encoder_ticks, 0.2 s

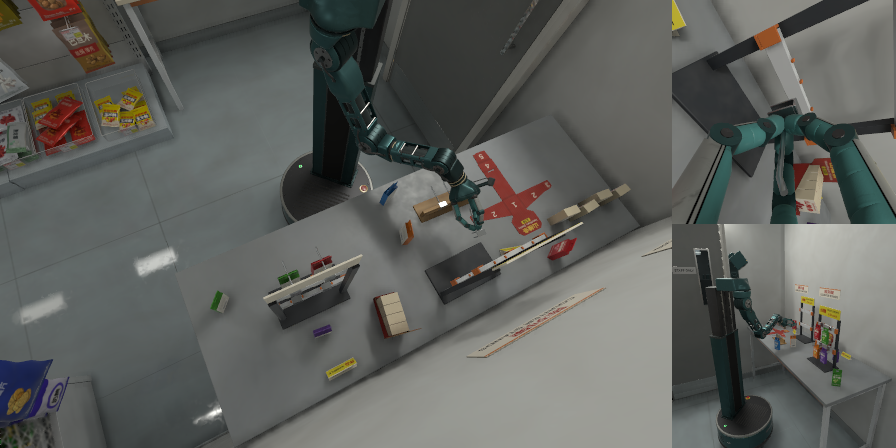R joints -77 25 93 4 -66 67, 296 594 175, 71 63 -30, 66 -47 59, 0, tips 0 -8 152, 7 4 152, -7 4 152. Torso joints 670. Base. Camera 846 229 1226, -35 -6 -94, -34 94 7
1176,2338,3107,2093,1300,2807,0,0,-8,152,7,4,152,-7,4,152,670,0,0,2048

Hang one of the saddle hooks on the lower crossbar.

1221,2460,2985,2171,1239,2751,0,0,3,147,-6,-3,144,6,-3,143,670,0,0,2048
